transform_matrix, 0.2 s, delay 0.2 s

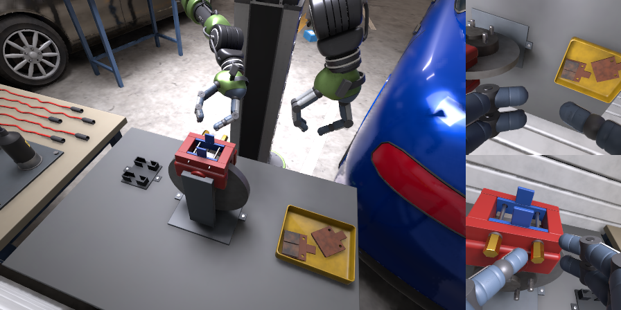R 480 -8 285, 90 -17 -39, 0 -92 38, 29, tips 0 -24 146, 12 23 147, -12 23 147. L 472 234 315, 27 -19 -94, -14 96 -23, 26, tips 0 22 130, 12 -21 131, -12 -21 131. Base. Camera 913 181 675, -64 -18 -74, -31 95 3
right matrix: 0.427 -0.002 0.904 0.480 0.345 -0.924 -0.165 -0.008 0.836 0.382 -0.394 0.285; gripper: 0.029; thumb: 0.000 -0.024 0.146; index: 0.012 0.023 0.147; middle: -0.012 0.023 0.147
left matrix: -0.953 -0.136 0.272 0.472 -0.192 0.963 -0.190 0.234 -0.236 -0.233 -0.944 0.315; gripper: 0.026; thumb: 0.000 0.022 0.130; index: 0.012 -0.021 0.131; middle: -0.012 -0.021 0.131
base: 0.000 0.000 0.000

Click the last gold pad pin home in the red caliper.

right matrix: 0.427 -0.003 0.904 0.415 0.345 -0.924 -0.166 -0.020 0.836 0.382 -0.393 0.316; thumb: 0.000 -0.023 0.145; middle: -0.012 0.024 0.147
left matrix: -0.984 -0.052 0.173 0.437 -0.055 0.998 -0.014 0.243 -0.172 -0.023 -0.985 0.318
